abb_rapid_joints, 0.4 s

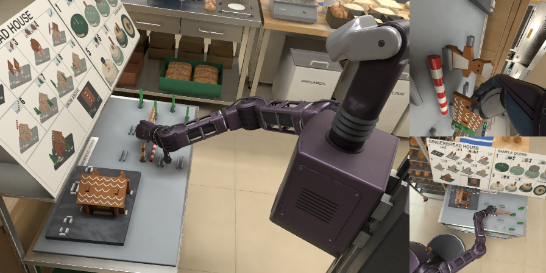R joints 60 26 -90 68 -6 -60 32, 663 -197 69, 43 -75 -50, 87 50 1, 3, tips 13 32 104, 20 47 105, 5 47 105, -8 33 51, -18 33 46. Torso joints 742. Base. Camera 46 547 855, 36 -69 -63, -84 -54 11
MoveAbsJ [59.7,26.0,-89.7,68.1,-6.3,-59.7,31.8], vmax, fine, tool0;
g_MoveTo 2.8;
Set_thumb [12.5,31.6,104.2];
Set_index [19.9,46.9,105.2];
Set_middle [5.0,47.2,105.0];
Set_ring [-8.1,33.4,50.8];
Set_little [-17.7,33.0,45.9];
Set_torso [741.8];
Set_base [0.0,0.0,0.0];

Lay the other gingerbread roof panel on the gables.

MoveAbsJ [62.1,27.4,-90.8,71.3,-3.9,-61.5,30.9], vmax, fine, tool0;
g_MoveTo 0.0;
Set_thumb [14.8,50.4,96.0];
Set_index [18.2,37.8,101.8];
Set_middle [4.5,38.3,100.2];
Set_ring [-8.1,33.4,48.5];
Set_little [-17.6,33.5,44.1];
Set_base [0.0,0.1,0.0];
